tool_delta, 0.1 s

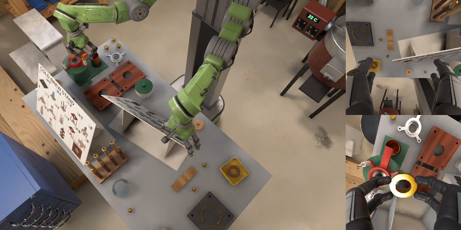R -407 987 789, 1 100 0, 93 -1 -36, 43, tips 19 -30 130, 18 29 130, -18 29 130, -18 -29 131. L 50 875 323, 0 100 0, -70 0 72, 126, tips 18 74 147, 18 -74 147, -18 -74 147, -18 74 147. Base. Camera 1188, 2 90 43, 100 -3 0

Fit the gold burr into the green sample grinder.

R495445494501500493485t500506498i500491496m500491496r500510496 L500500500500500500500 B500500500
